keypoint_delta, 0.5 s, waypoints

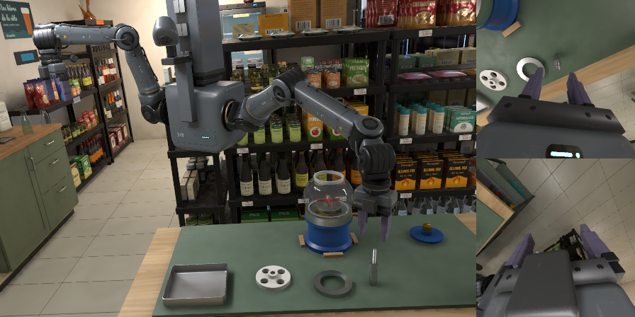R -689 207 1390, 0 100 0, -85 0 52, 94. L 320 542 857, 1 100 0, 76 -1 -65, 48. Base. Camera 716, -2 34 94, 100 7 0

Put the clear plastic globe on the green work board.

R500500500 L475414578500499501500499501 B500500500
